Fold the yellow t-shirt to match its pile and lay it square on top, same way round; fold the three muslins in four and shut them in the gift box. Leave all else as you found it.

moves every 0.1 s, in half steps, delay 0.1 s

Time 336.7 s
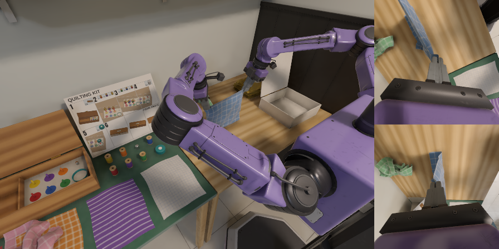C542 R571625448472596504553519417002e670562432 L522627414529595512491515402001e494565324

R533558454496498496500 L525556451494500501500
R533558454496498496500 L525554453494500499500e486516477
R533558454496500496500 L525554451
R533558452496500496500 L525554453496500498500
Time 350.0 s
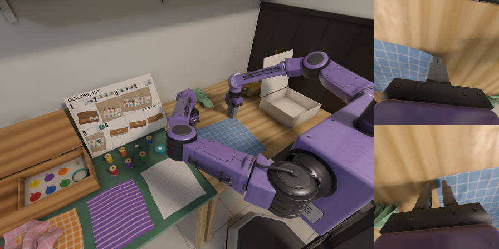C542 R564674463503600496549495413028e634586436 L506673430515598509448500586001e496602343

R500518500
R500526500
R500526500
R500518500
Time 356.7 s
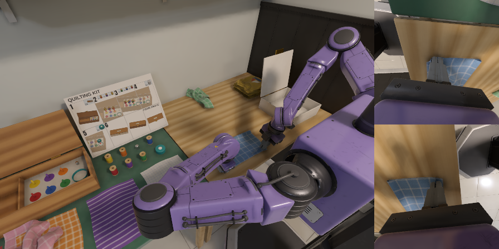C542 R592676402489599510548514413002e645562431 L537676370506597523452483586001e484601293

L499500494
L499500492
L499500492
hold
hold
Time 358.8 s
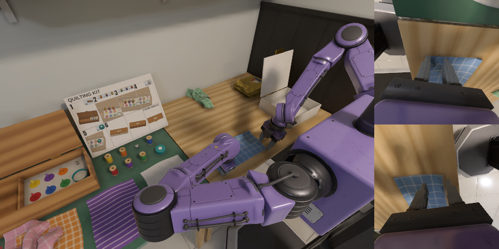C542 R592671401489599510548514413044e649559430 L537675369506597523452483586030e484600292

hold
R498486504498512498500 L500490498498500498500
R497476510494522497500 L498480498494498497500
R496466517489532495500 L496472498491498495500
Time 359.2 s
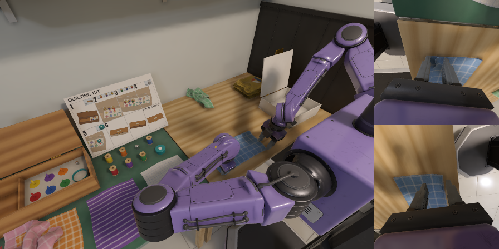C542 R592670402490599510547513413044e649558430 L537675369506597522452483586030e484600292

R496464517487536493500 L494470501491498493500
R496468517487538491500 L494470501491498493500
R496472517487538493500e518496498 L492470501491498493500
R496480515489540493500e512500501 L490470501491498495500
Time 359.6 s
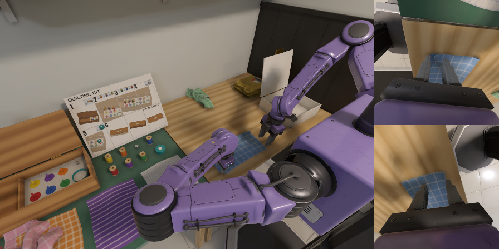C542 R592665404494600505531507405044e652556428 L536670369509598518451488586030e484598292

R496488517491540495500e508500501 L490470501491498495500
R496494517494544497500 L490470503491498495500
R496498517496546498500 L488472501489498493500
R496500517498548498500 L488472501491498493500
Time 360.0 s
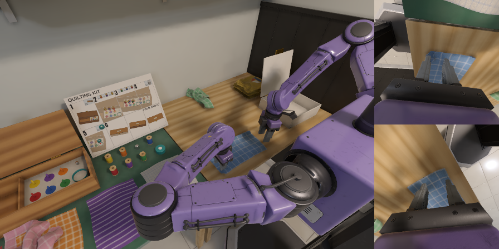C542 R591663407498600501509501400044e654556428 L534666369512598514449494586030e484597291

R496500517500548500500 L486472501491498493500
R496500517500548500500 L486470503495498494500
R496500517500546500500e493490491 L484470504499498494500
R496500517500548500500e493492493 L483472506501496494500
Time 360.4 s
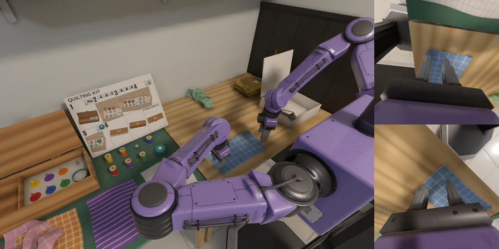C542 R590663409498600500483500401044e652553427 L532661369515598509448500586030e484595291

R498500516500548498500 L481472506503496494500
R498500516500548498500 L479474506503496494500
R498500516500548500500 L477472509505496493500
R498500514500548500500 L475472509
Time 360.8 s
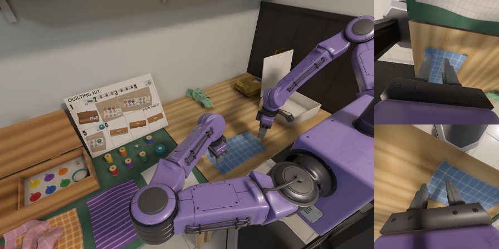C542 R590663412499600500458500409044e651552425 L529657370518598511447501585030e485594288

R498498514500548500500 L473472509504496496500
R498498514500548500500 L473474509504496496500
R498500516500546500500e493492491 L471474509503496494500
R499500514500546500500 L467474512503496494500
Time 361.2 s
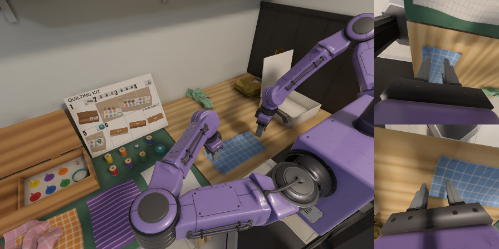C542 R589663414499600500436500423044e649549423 L525652372521597513445500584030e485594285

R499500514500548500500 L467474512503496494500
R499500514498548500500 L467474512503496494500
R499500512498546500500 L467476510503498494500
R499500510500532498500 L475482507504498496500
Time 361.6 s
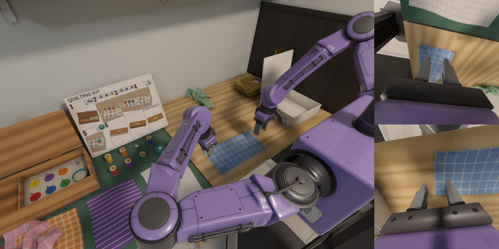C542 R589663417499600500417500445044e648547421 L520648374524596516443501582030e486594283

hold
R500500502500508500500
hold
hold
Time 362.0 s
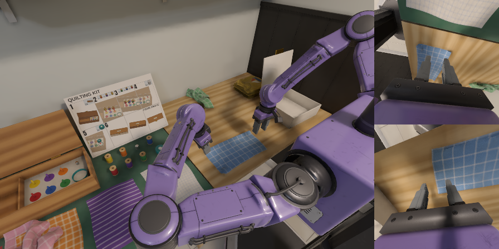C542 R589663418500600500411500455044e647547420 L517646374526595517443501582030e486594282

hold
R500524496
R499546494498504502500e473520513
R501564492e462528516
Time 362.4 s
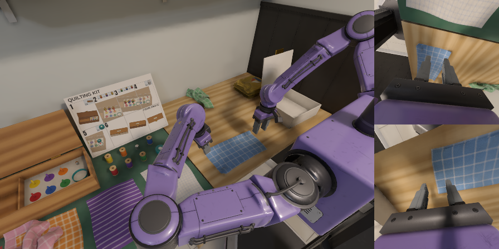C542 R589663418499600500411500455044e646547420 L517646374526595517443500582030e486594282

R501566494498506504500
R502560496
R500550498
R500536498 L500500500
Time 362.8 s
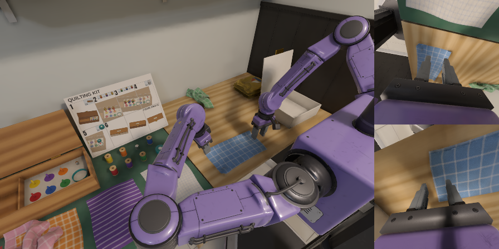C542 R589673417498600499410498457044e640551422 L517646374526595517443501582030e486593282

R500526500
hold
R500508500
hold
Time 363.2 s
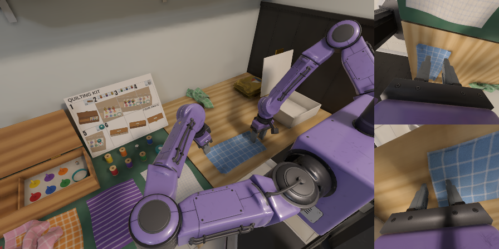C542 R589678416498600499410498457044e636553422 L517646374526595517443500582030e486593282

hold
R498506498500500500494
R494506497
R491506495500500500494
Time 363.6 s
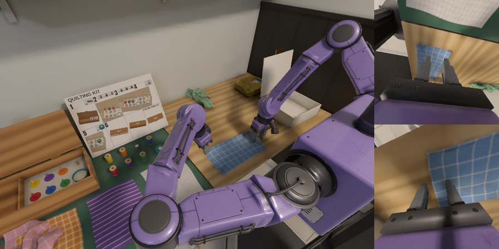C542 R589678416497600499410497457038e636553422 L517646374526595517443500582030e486593283

R487506495
R487506495500500500494
R487506495
R487506493500500500494
